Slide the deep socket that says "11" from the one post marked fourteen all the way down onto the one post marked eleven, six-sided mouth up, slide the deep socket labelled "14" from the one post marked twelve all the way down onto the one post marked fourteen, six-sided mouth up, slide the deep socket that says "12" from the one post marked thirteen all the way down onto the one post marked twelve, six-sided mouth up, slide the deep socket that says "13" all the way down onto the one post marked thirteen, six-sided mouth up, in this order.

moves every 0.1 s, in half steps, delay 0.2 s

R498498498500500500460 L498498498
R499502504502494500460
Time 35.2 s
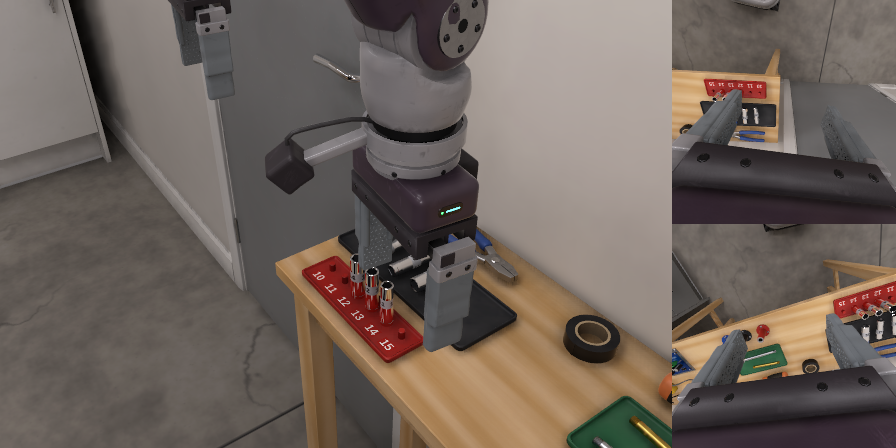C537 R511594349499600499456500590094e475484321 L461580428500600500457500590094e424471398

R499506516504484499460
R499510527506474499481
R499512533509468496500
R497514537509464496500
R498514539510464498500
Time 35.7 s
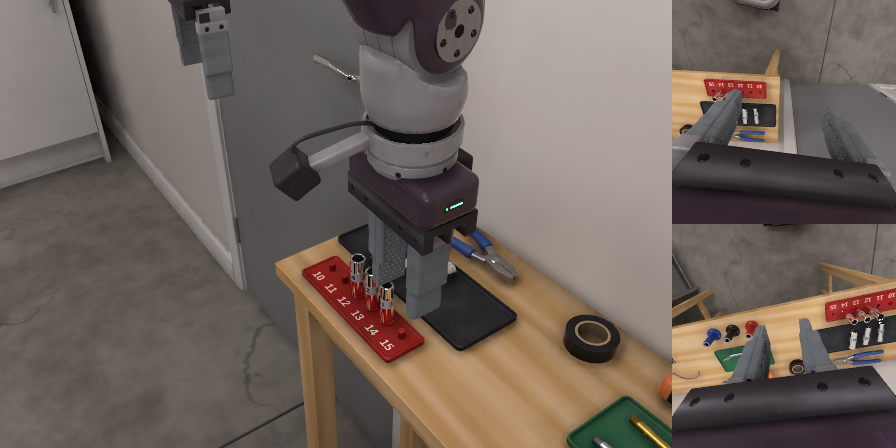C537 R511596354500600502444498583036e476486322 L461579428500600500457500590094e424471398

R500514539510464498500
R500514539512464498500
R498514539512462498500
R497514537509462496500
R497514537509464496500
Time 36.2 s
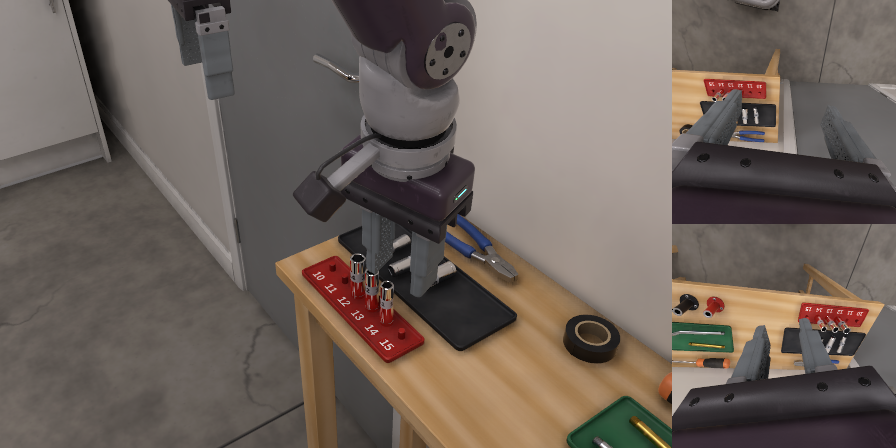C537 R511601365499599511420493559036e477490326 L461579428500600500457500590094e424471398

R498512539512464498500
R498512539512464498500
R497514537510464498500
R497514537510464498500
R498514539511464496500
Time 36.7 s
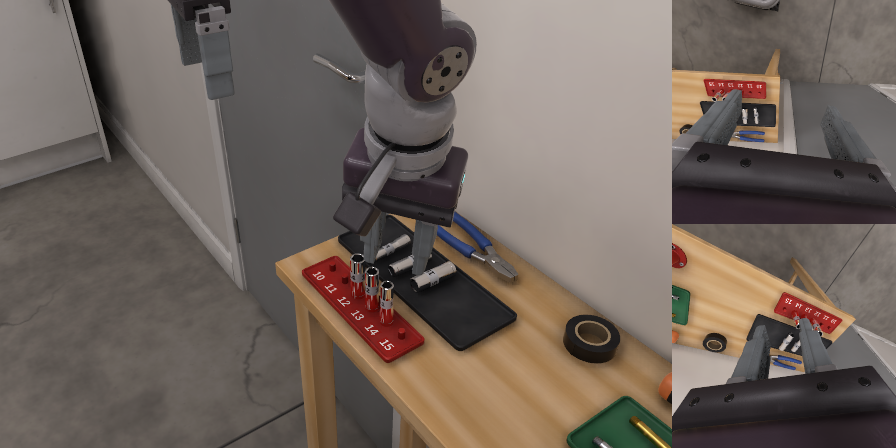C537 R511605375496598519404491528036e479496331 L461579428500600500457500590094e424471398

R497514537511462496500
R497512537510462498500
R497512537510464498500
R497514537512464498500
R497514537512464498500
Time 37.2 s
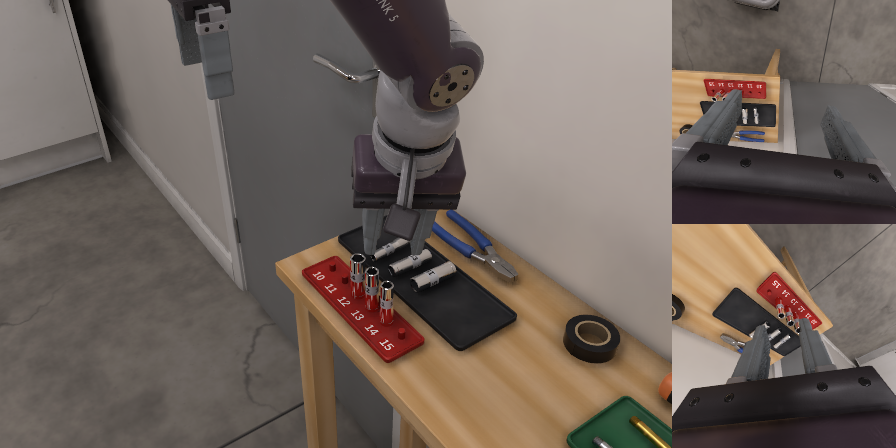C537 R511609386490596525401492493036e481504335 L461579428500600500457500590094e424471398

R495516538512464498500
R495520536509464496500
R497526535509464496500
R499538533510468498500
R497554525508474498500
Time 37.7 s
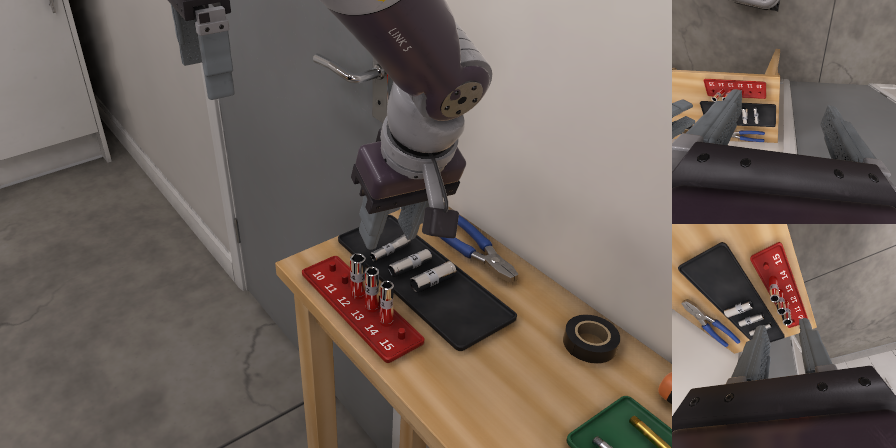C537 R510614397483594529409496459036e483514340 L461579428500600500457500590094e424471398

R499560515506484499500
R499558504
R500540498
R497518496
hold
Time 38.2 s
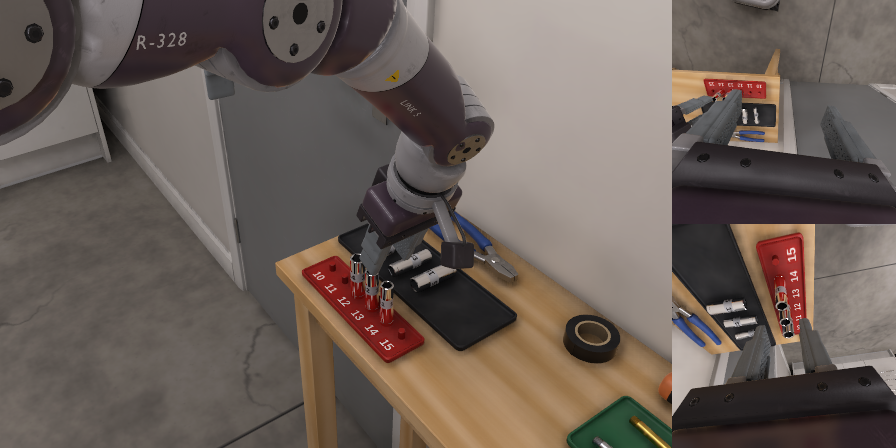C537 R510629402478593530417499444036e486530344 L461580428500600500457500590094e424471398

hold
hold
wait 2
R499496494
hold
hold
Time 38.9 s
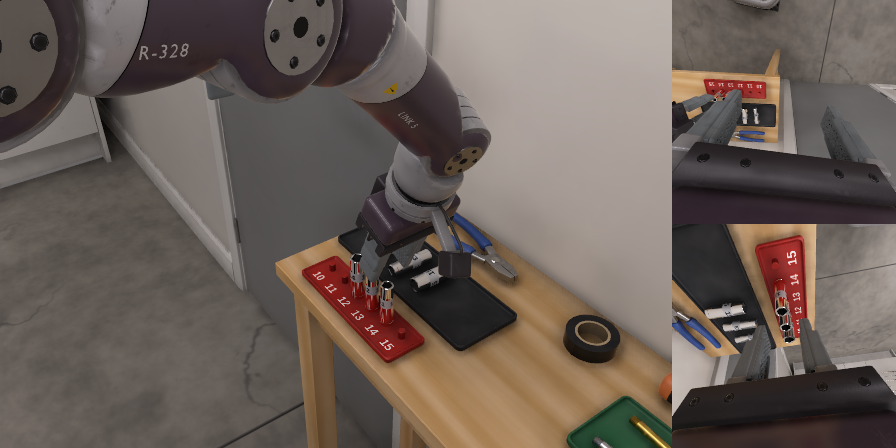C537 R510630402479593531417499445036e486532344 L461580428500600500457500590094e424471398

hold
R501514496
R501530494
R501538494500498500500
R501534496
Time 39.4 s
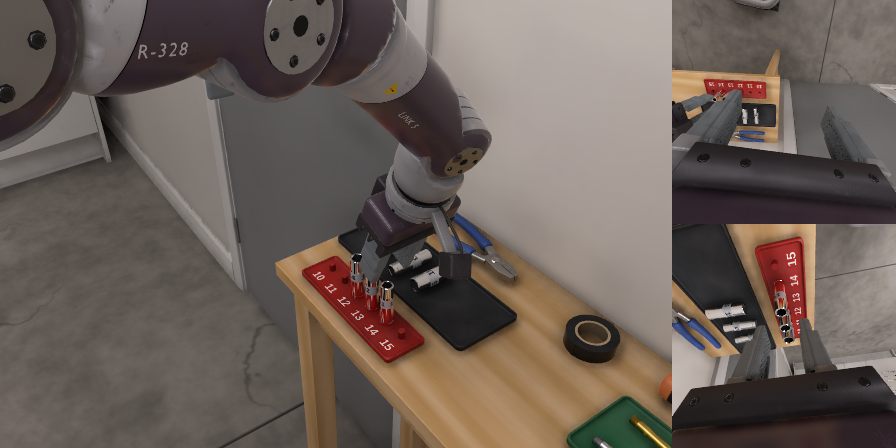C537 R510631401479593531417499445036e486533344 L461579428500600500457500590094e424471398

R499530496
R500526498
R498516498
hold
hold
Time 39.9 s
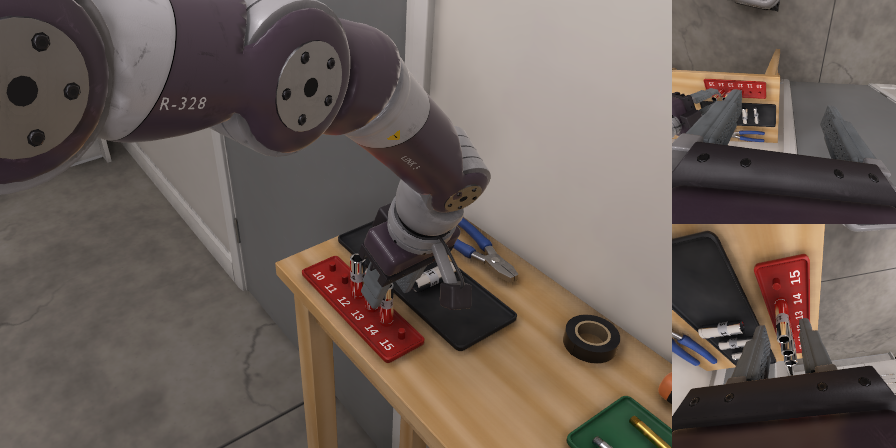C537 R510640401478593530417499444036e487541344 L461580428500600500457500590094e424471398

R500498498502500500464
hold
hold
hold
hold
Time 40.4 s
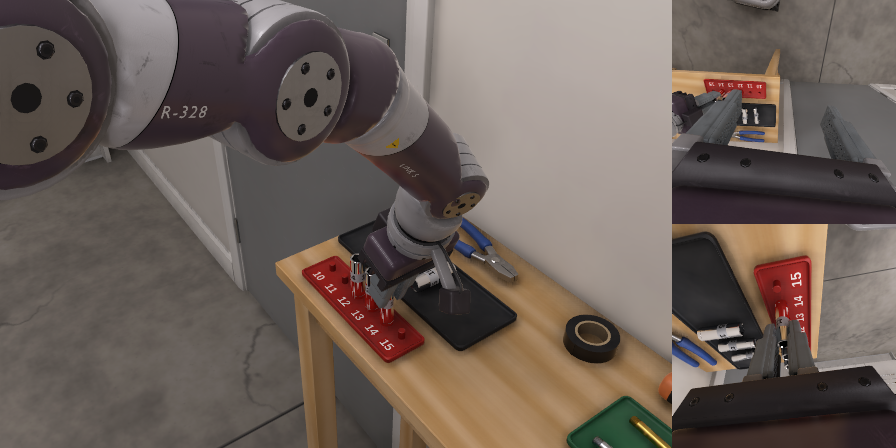C537 R510641401479593531417500444015e487542344 L461580428500600500457500590094e424471398

hold
R499478496
R499456496
R500432498
R496418499
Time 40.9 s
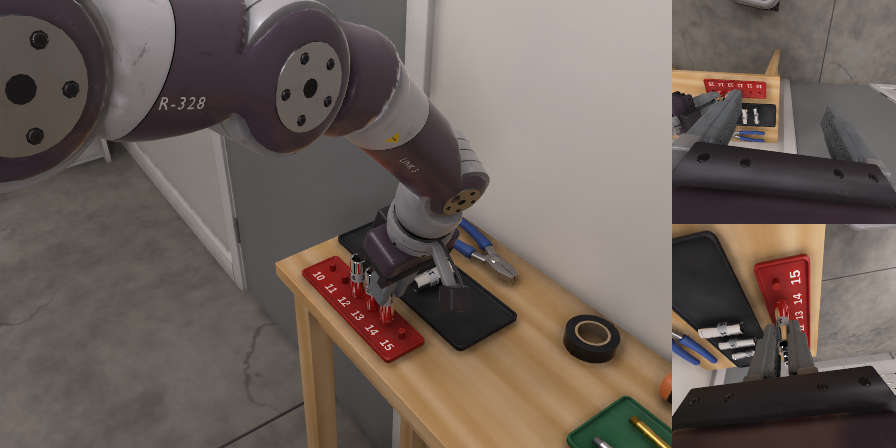C537 R510638401479593531417500444014e487541344 L461580428500600500457500590094e424471398

R485416515
R472426532
R458454555
R449484572
R451510569
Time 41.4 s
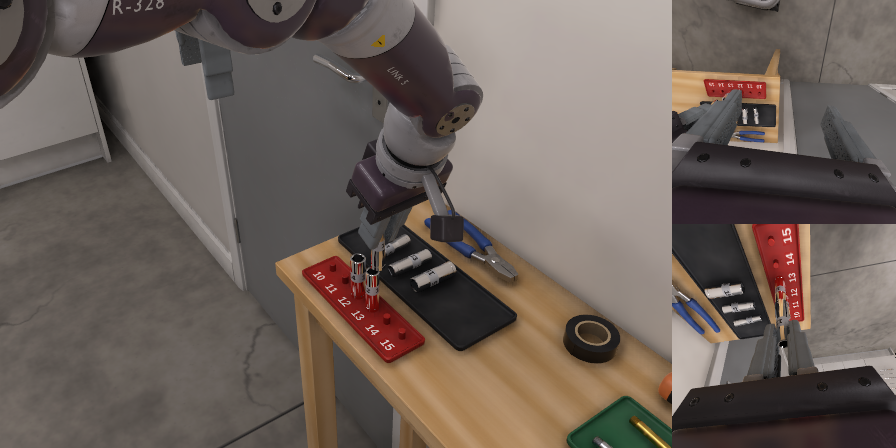C537 R507619406479593531417500444014e483525344 L461579428500600500457500590094e424471398

R461526557
R476544531
R492558510
R498556498
R499546496
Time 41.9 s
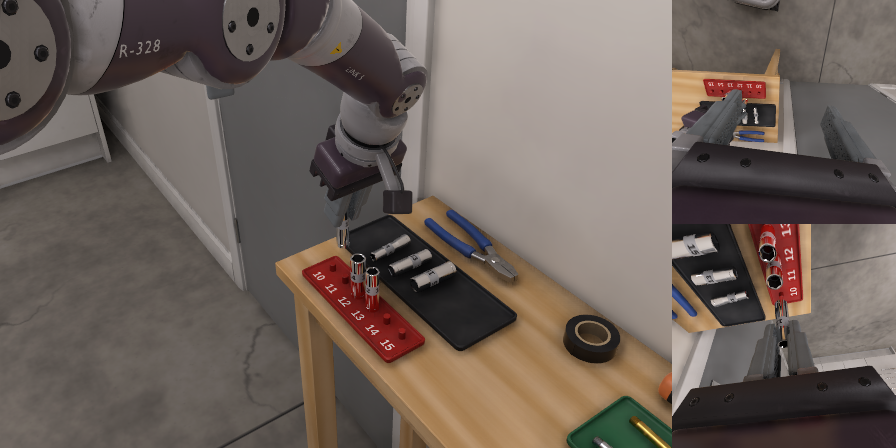C537 R497626420479593530417499444014e477534353 L461580428500600500457500590094e424471398

R500530498
R500518498
R500508498
L499498496
hold
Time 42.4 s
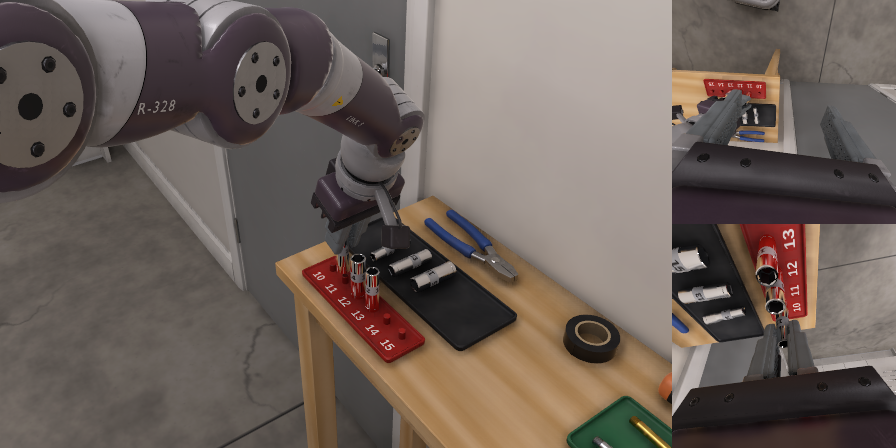C537 R497636420479593531417500444014e477545353 L461580428500600500457500590094e424471398

hold
R501500496
R503504495
R501508496
R499510496
R499512496
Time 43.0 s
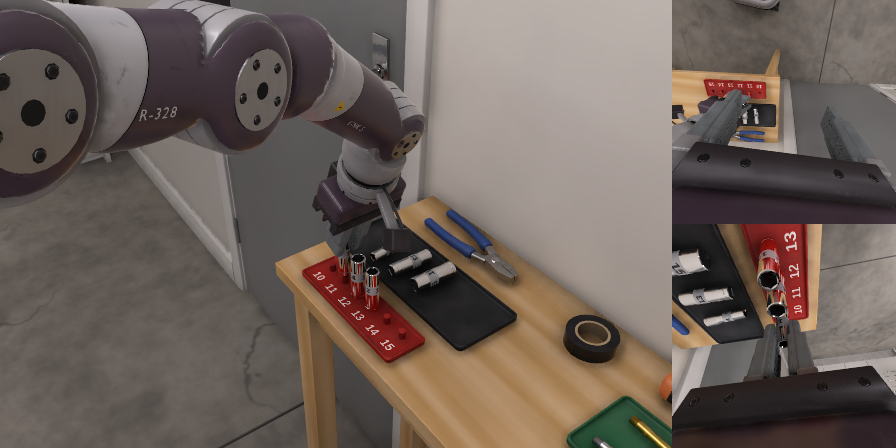C537 R498637420479593531417500444014e477546353 L461580428500600500457500590094e424471398

R500514498
R500512498
R497508496
hold
hold
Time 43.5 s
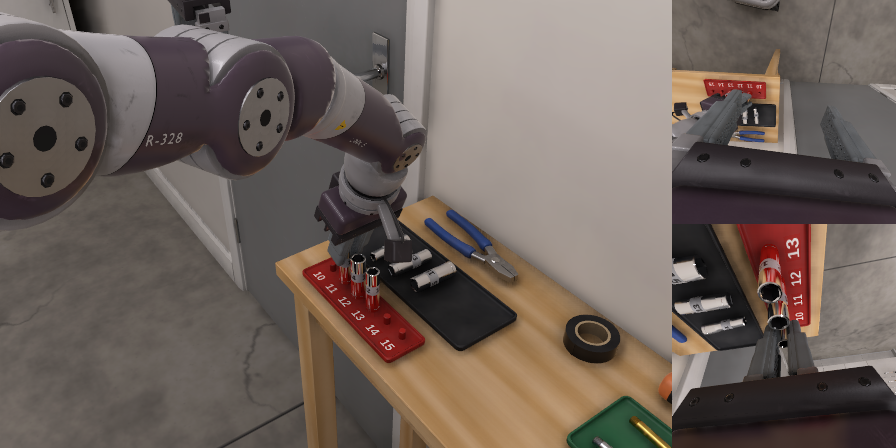C537 R498641420479593531417499444014e477551353 L461580428500600500457500590094e424471398

R497500496500500500522
hold
hold
R500498498
R499486496
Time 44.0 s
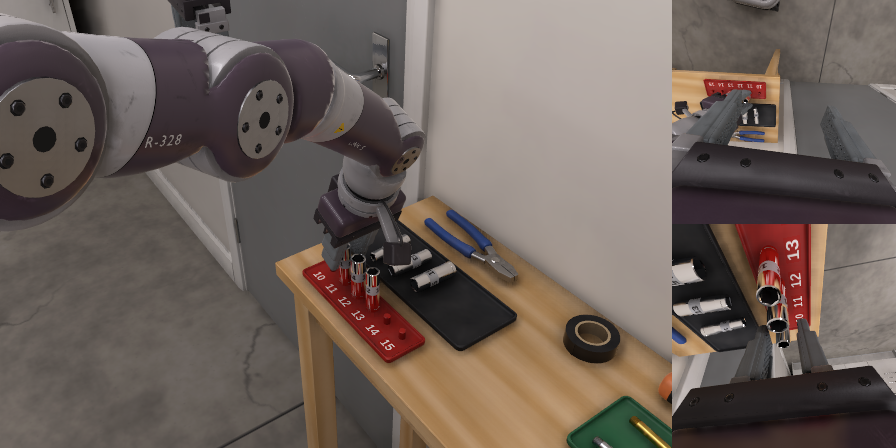C537 R498641420479593531417500444036e477551353 L461580428500600500457500590094e424471398

R499466496
R504450489
R512450477
R518464468
R519484463498502500500
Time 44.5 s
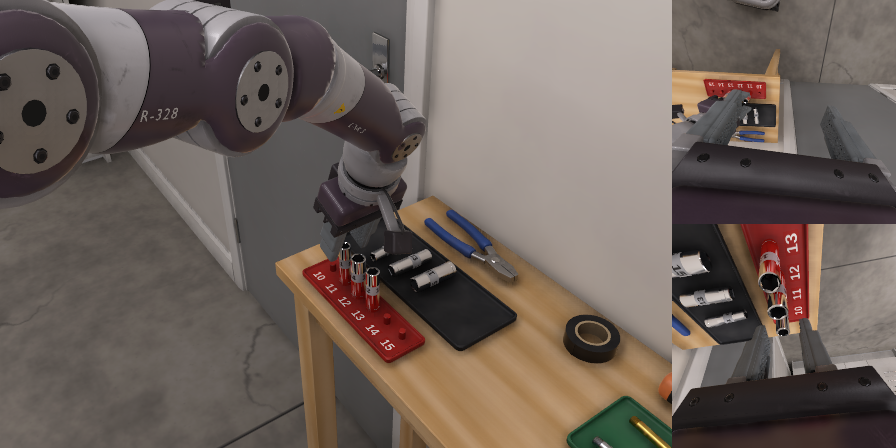C537 R498636419479593531417500444036e478544353 L461580428500600500457500590094e424471398

R514498471
hold
R501500494
hold
hold
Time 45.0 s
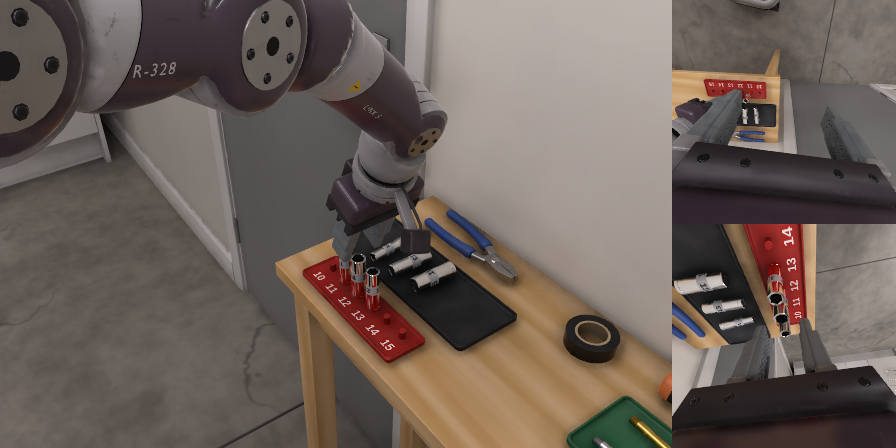C537 R502632413479593531417500445036e480537350 L461580428500600500457500590094e424471398

R500516498
R500536500
R500544498
R500536498
R498520498
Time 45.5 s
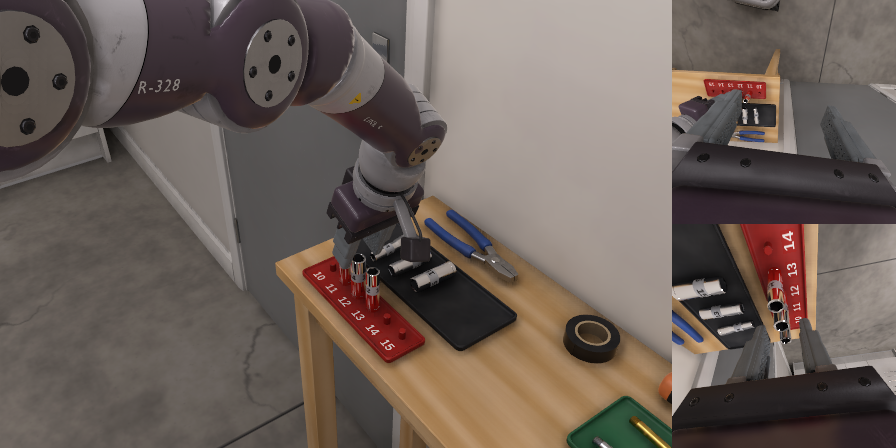C537 R502636413479593531417499445036e480541350 L461579428500600500457500590094e424471398

hold
hold
R499498496502498500464
hold
R500498498500500500500
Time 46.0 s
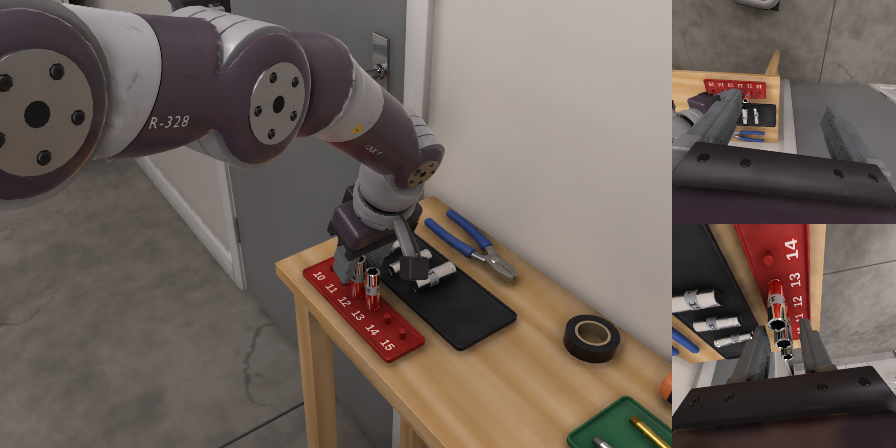C537 R502641413479593531417500445036e480546350 L461580428500600500457500590094e424471398

hold
hold
R499498496
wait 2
R499478496
R499454496
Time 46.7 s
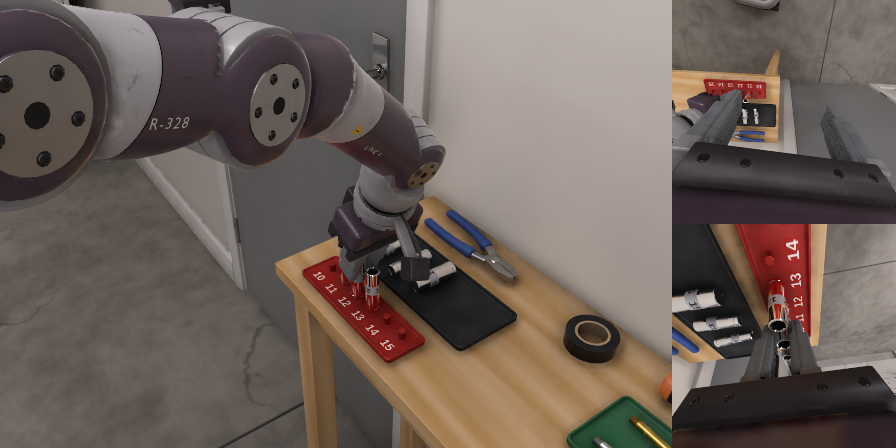C537 R502641413479593531417500444018e480547350 L461580428500600500457500590094e424471398

R500428498
R501414494
R511414475
R526432456
R537470439
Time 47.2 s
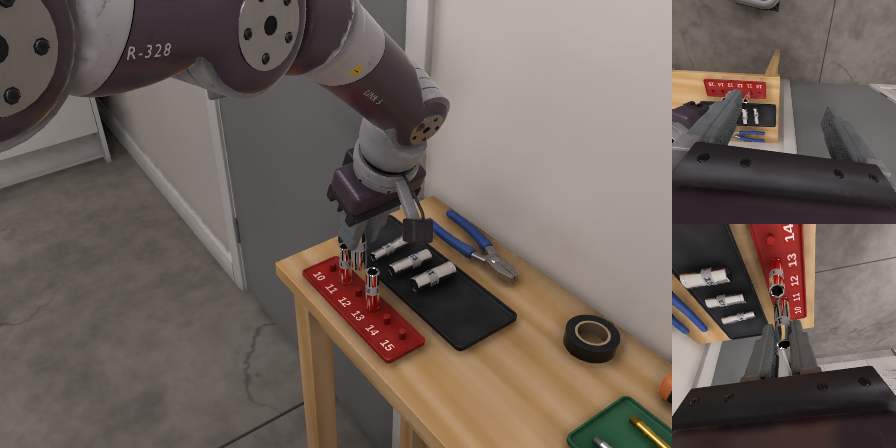C537 R503626413479593531417500445018e480534349 L461580428500600500457500590094e424471398

R540506437
R528540458
R511558482
R499560496
R498548498
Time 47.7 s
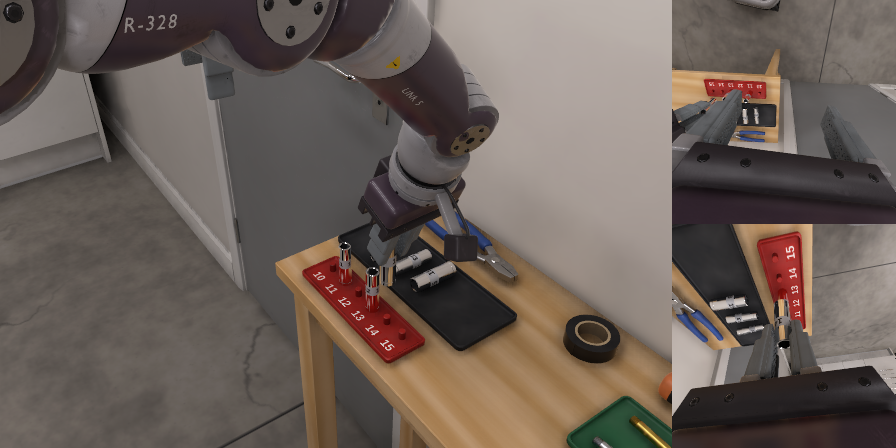C537 R511628400478593531417499444018e486530343 L461579428500600500457500590094e424471398

R498532498
R500518498
R500506498
R499502496
hold
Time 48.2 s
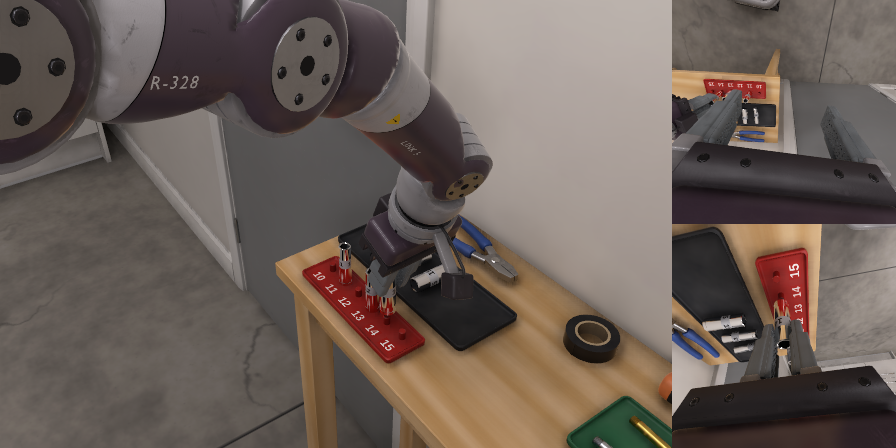C537 R511636400479593531417500444018e486537344 L461580428500600500457500590094e424471398

hold
R498500498
R498502498
R498506498
R498510498
R497514496
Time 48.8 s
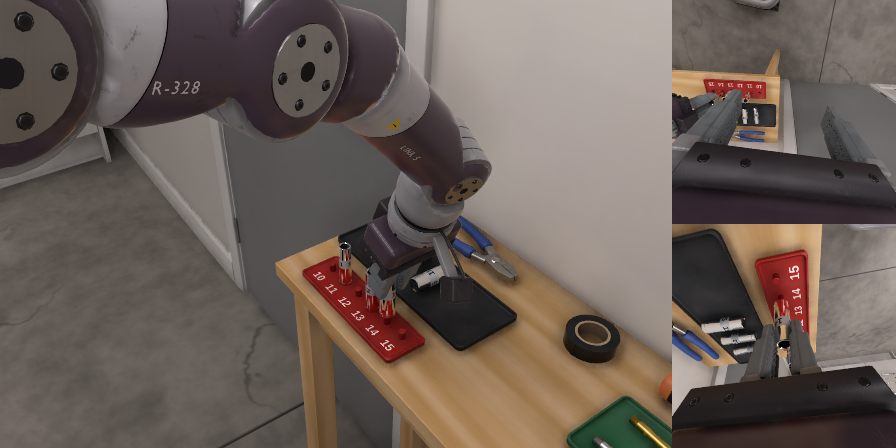C537 R510637400479593531417500444018e486538344 L461580428500600500457500590094e424471398

R499514496
R500512498
R500508498
hold
hold
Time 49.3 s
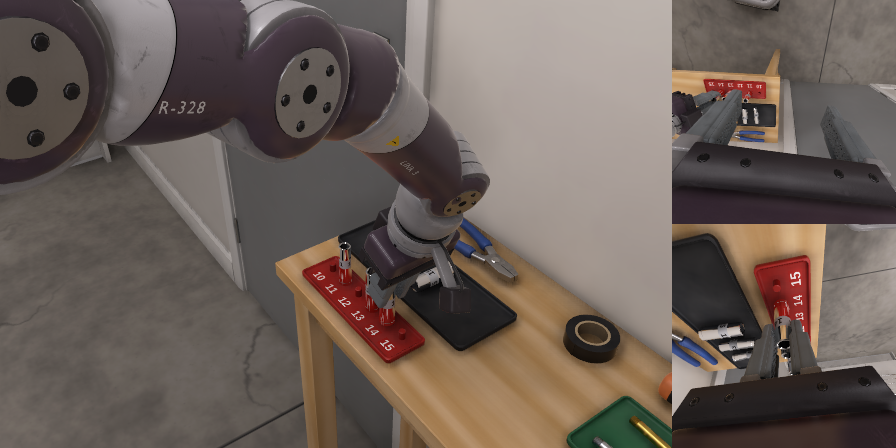C537 R510641400479593531417500444018e487542344 L461580428500600500457500590094e424471398

R498500498500500500518
hold
hold
hold
R499494496
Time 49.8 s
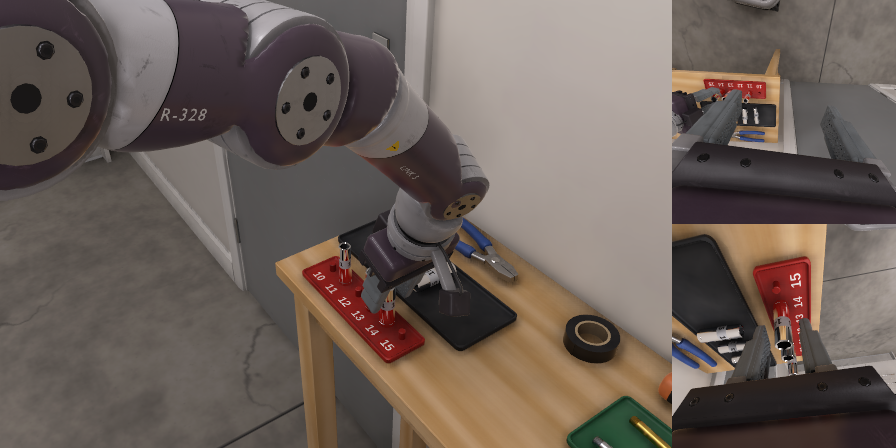C537 R510641401479593531417499444036e486543344 L461580428500600500457500590094e424471398

R499478496
R498458498
R489448508
R481452518
R479472525
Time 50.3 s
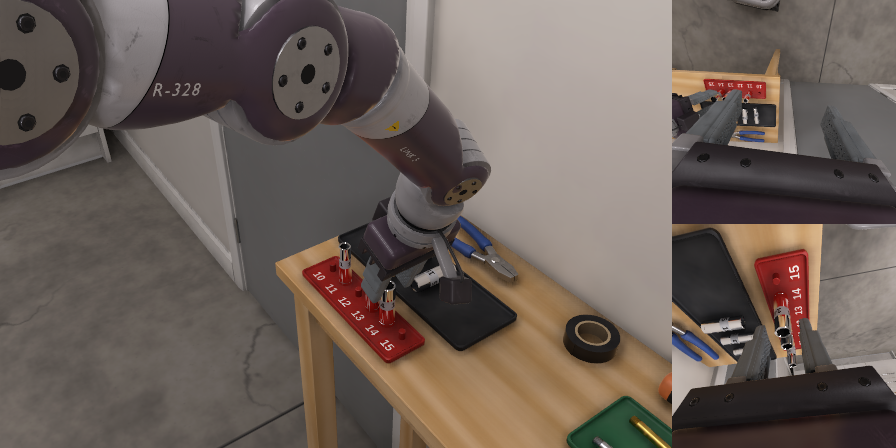C537 R510636401479593531417500444036e486538344 L461580428500600500457500590094e424471398

R479494525500500500500
R487502515
hold
hold
hold
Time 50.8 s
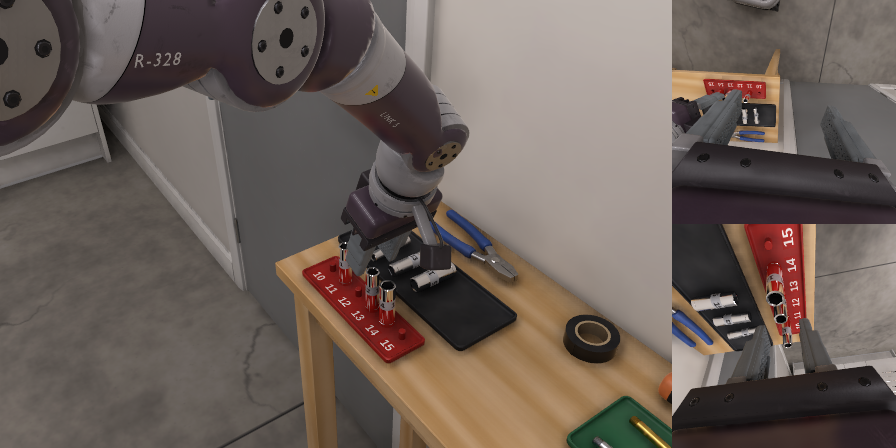C537 R506632407479593531417500444036e483535347 L461580428500600500457500590094e424471398

R498516498
R498536500
R500544500
R502536500
R499522496
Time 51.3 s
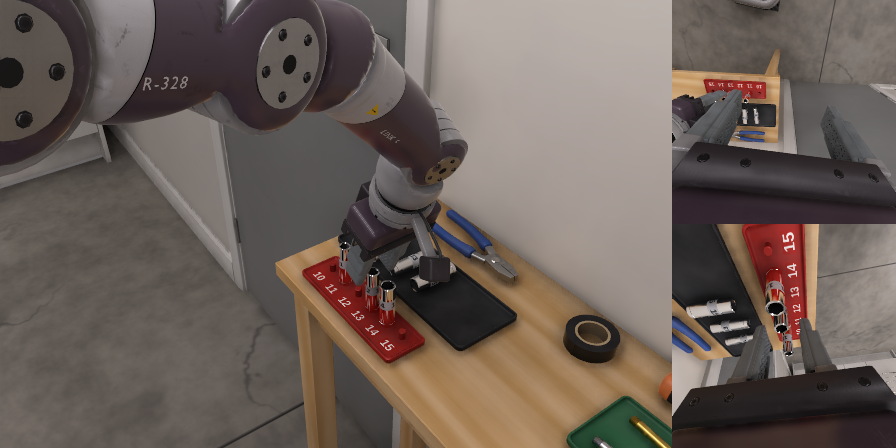C537 R506637407479593531417500444036e483538347 L461580428500600500457500590094e424471398

hold
hold
R500498498500500500464
R500498498
hold
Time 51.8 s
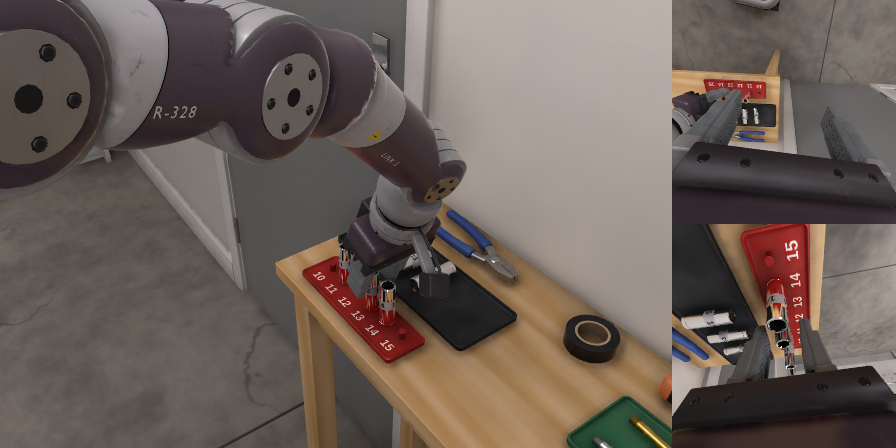C537 R506641407479593531417500444036e483544347 L461579428500600500457500590094e424471398

hold
hold
hold
R497480496
R498464498
R492460510
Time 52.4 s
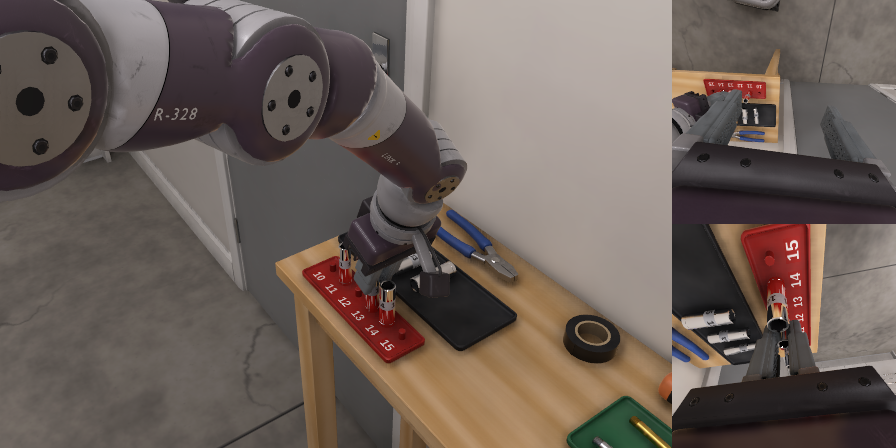C537 R506641407479593531417499444016e484544347 L461580428500600500457500590094e424471398

R482468520
R477484525
R479498527
R487508517
R495512503
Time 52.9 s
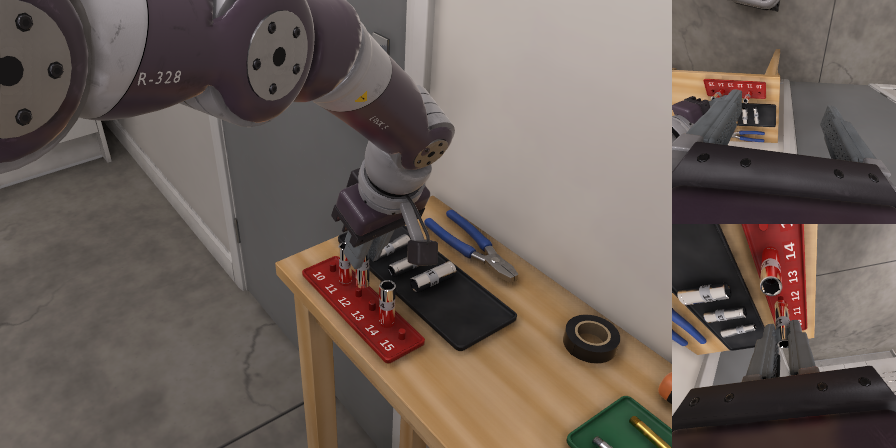C537 R503634411479593530417499444016e481538349 L461580428500600500457500590094e424471398

R500508498
hold
hold
hold
R499500496
R499504496
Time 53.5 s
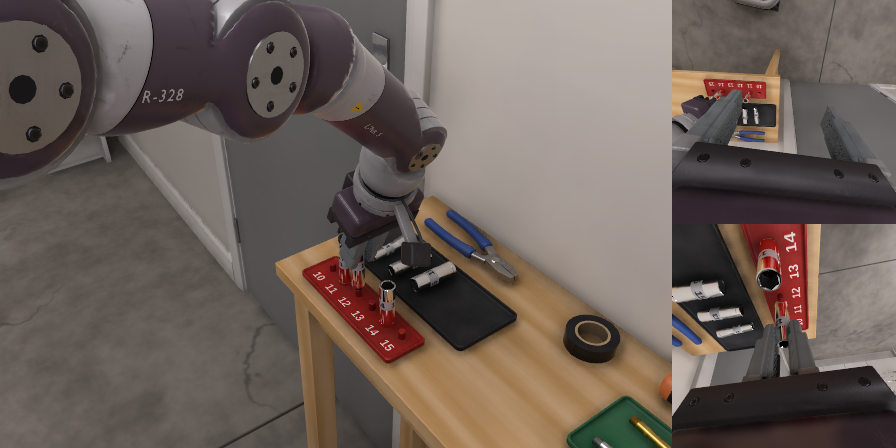C537 R502636413479593531417500444016e480542350 L461580428500600500457500590094e424471398

R499508496
R500510498
R498514498
R498514498
R499510496
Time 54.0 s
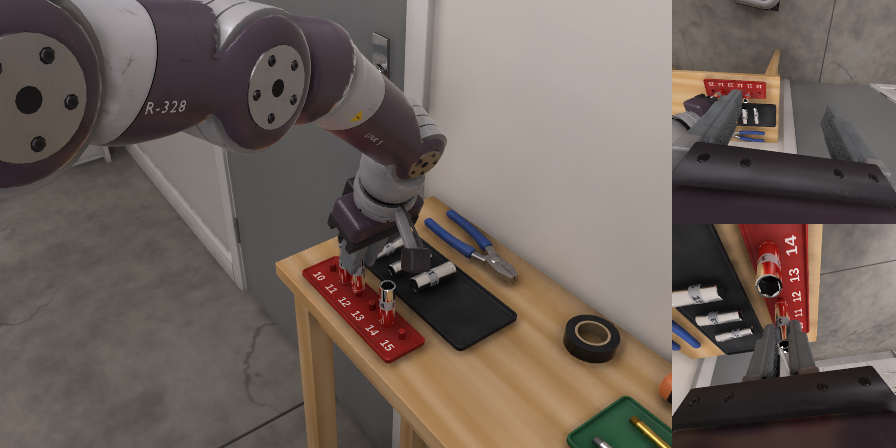C537 R502639413479593531417499444016e480544350 L461580428500600500457500590094e424471398

R499506496
hold
hold
R499500496500500500520 L522516496500498500460
R499496496 L548534494500498500460
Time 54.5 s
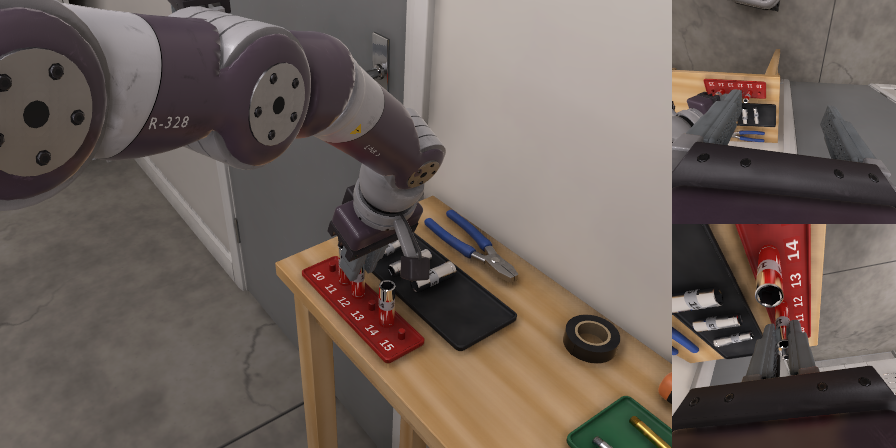C537 R502641413479593531417500444016e480547350 L461579428500600500457500590094e424471398

R500472498 L570548494502498500466
R501440496 L580556494502496498500
R503414485 L584562493500496498500
R508402470 L586562493500496498500
R517410445502500500500 L586562493502496498500
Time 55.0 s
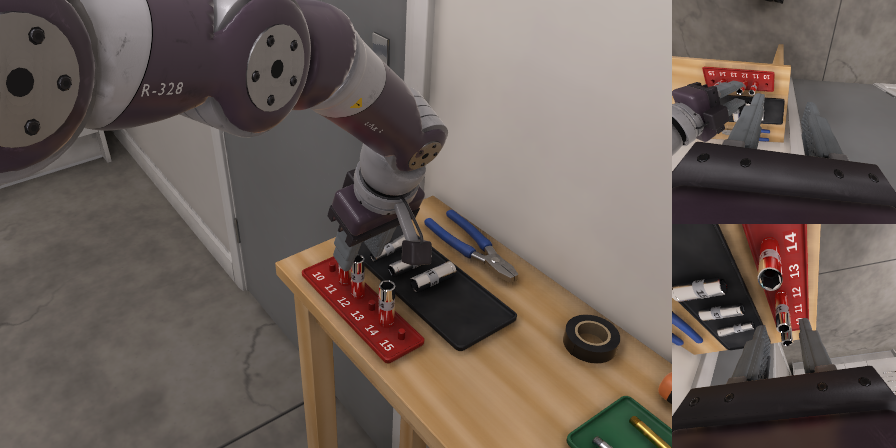C537 R502633413479593531417500444036e480541350 L477591427500600500454500589046e436479401

R525424423 L586562493501496496500
R531432412 L588562492501494496500
R533434412 L588562492
R531436414500498500500 L586564493501496496500
R528438417 L578568494501496496500
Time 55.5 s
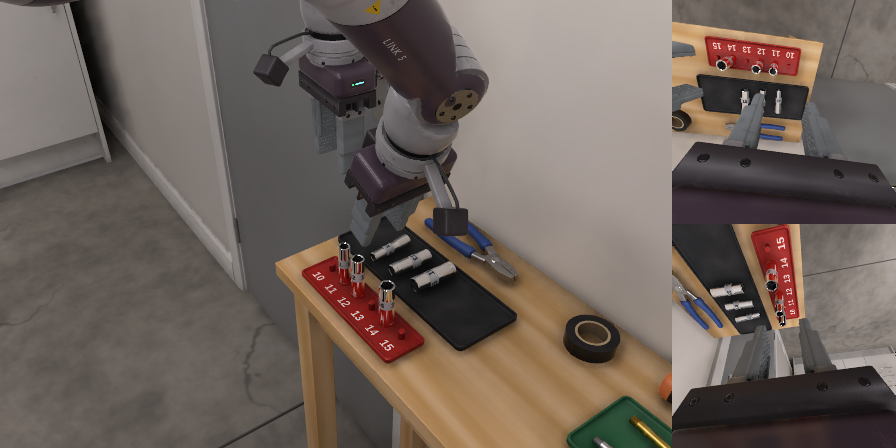C537 R508612396480592533417501445036e483516340 L500608426500600500450500587046e454499404

R522448430 L562568495
R516462450 L546570497501498496500
R507478472 L526576499
R500492490 L512578500
R498498498500500500500 L502568500
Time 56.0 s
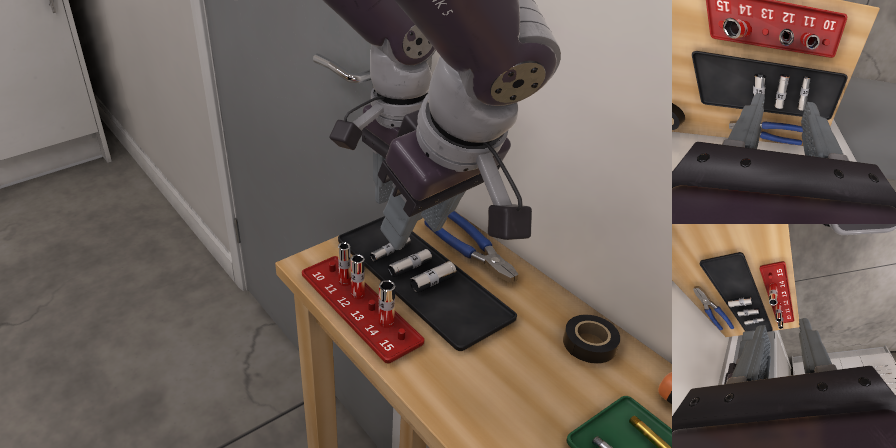C537 R515599379480592534417502444036e484502327 L517627425501600500448500585046e465524403

L500554498
L498530498
hold
L498498498
R500498498
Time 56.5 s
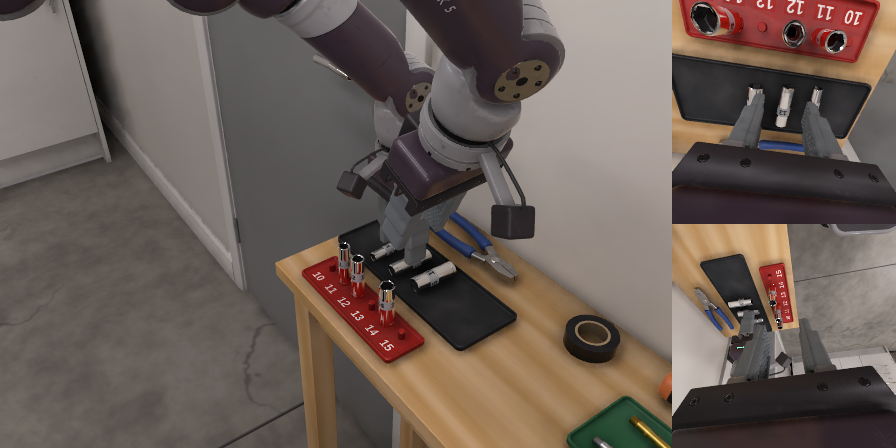C537 R515599379480592533417502444036e484501326 L518641425502600501448500585046e467539404

hold
hold
L498496498
R498498500
hold
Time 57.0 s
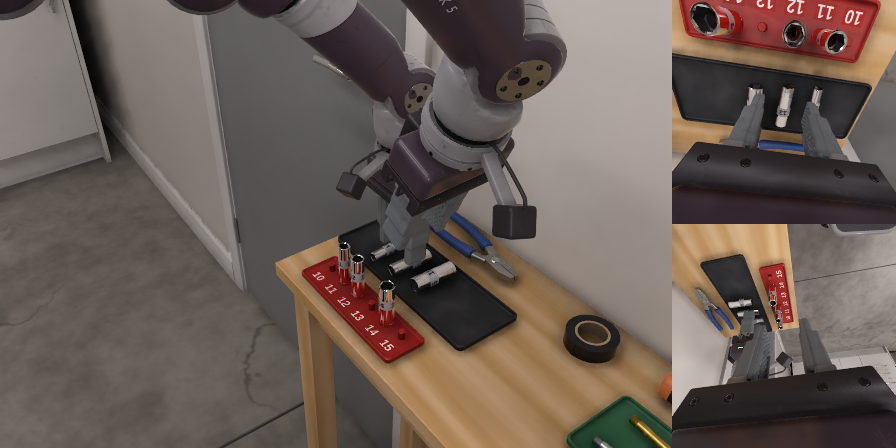C537 R515599379479592533417502444036e484501326 L518641425502600501448500585046e467539404

hold
hold
L499514504500500500485
L500532508
R498498498 L499538506
L500534502
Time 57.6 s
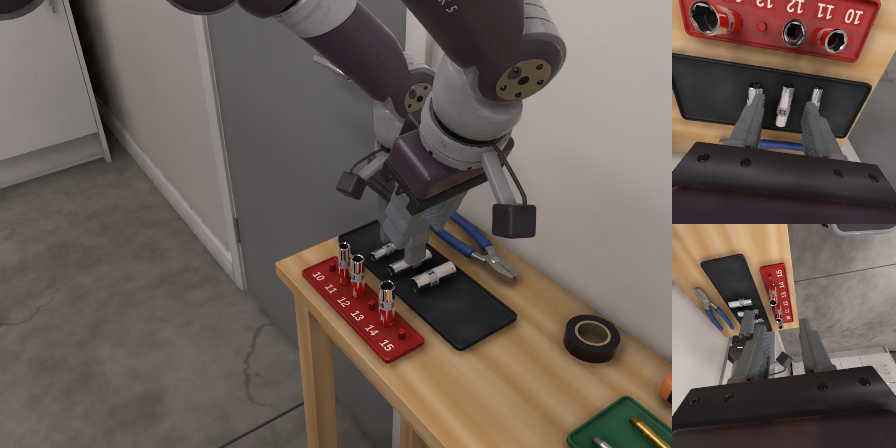C537 R515599379480592533417502444036e484501327 L518642425502600501448500585032e467540404

L500524500
L498516498
hold
hold
L498498498
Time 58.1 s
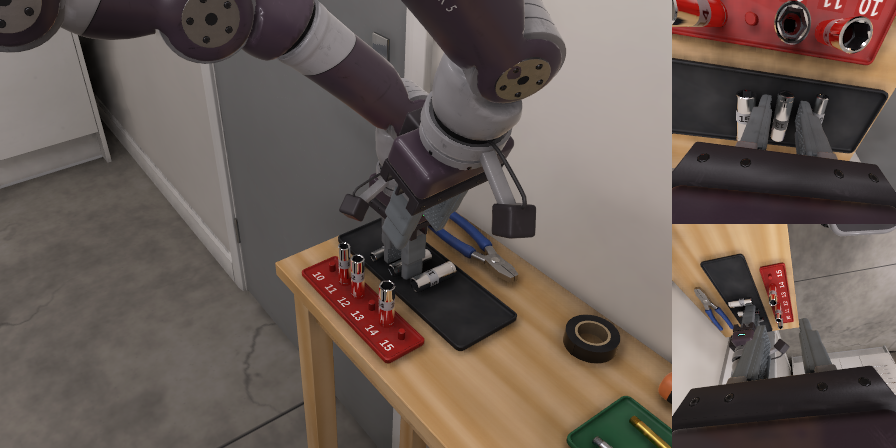C537 R515599379480592533417502444036e484501327 L518650426502600500448500585031e466551404

L498498498500498500469
hold
hold
L498498498
hold
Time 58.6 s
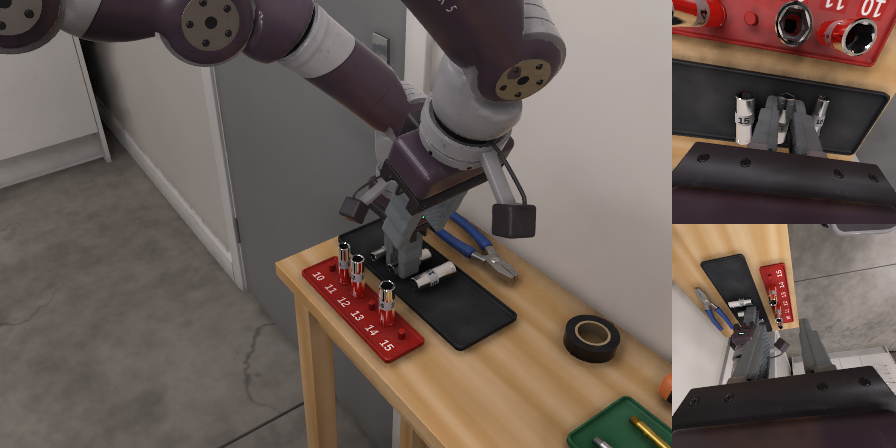C537 R515599379479592533417502444036e484501327 L518650426502600501447500585017e466551404

hold
L497472496503502493500
L497446496507502486500
L497434495510504480500
L494440489513504473500
L491448487514504469500
L491456487514504469500
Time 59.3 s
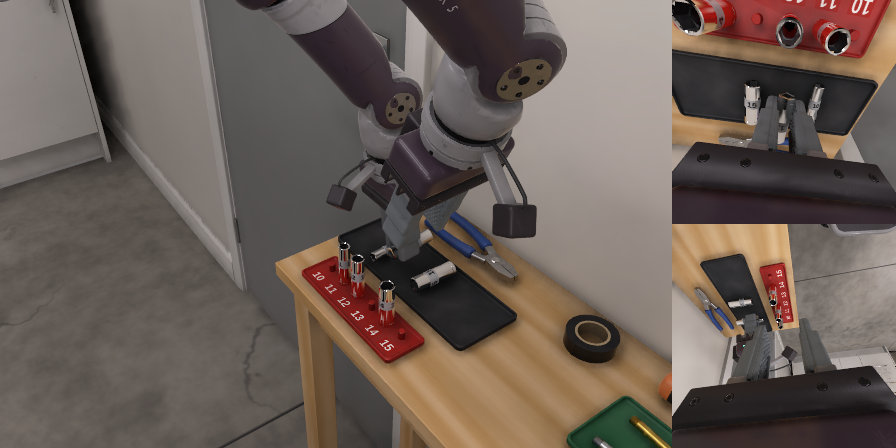C537 R515599379479592533417502444036e484501327 L518641425514599506449502586017e466536404

L493462487514506469500
L493466487514506469500
L491470487514504469500
L491474486516504468500
L489476486516506468500
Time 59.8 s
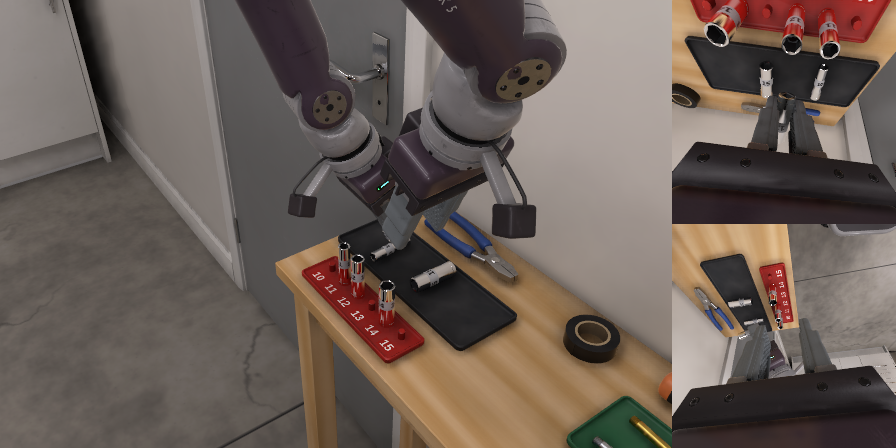C537 R515599379479592533417502444036e484501327 L516630422543589517455505589017e462518401

L489476484514506467500
L491476484512506467500
L491478484509508465500
L490480482509510465500
L490482482507510464500
